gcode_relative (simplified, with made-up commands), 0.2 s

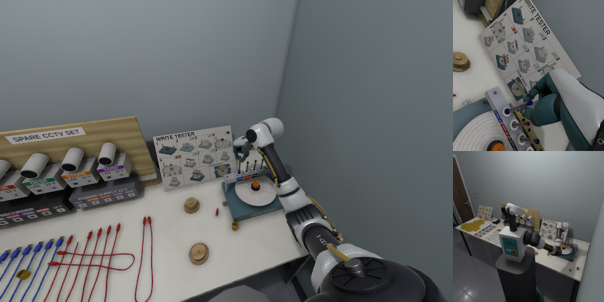R 542 -352 247, 3 0 -100, 93 36 3, 0, tips 15 37 124, 16 57 125, 6 45 63, -10 43 56, -22 42 50. Base. Camera 71 -44 736, 70 -35 -62, -45 -89 0

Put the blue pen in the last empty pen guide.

G91 G1 X0.5 Y0.1 Z-2.5 A0.4 B-0.1 C6.5 S0.0
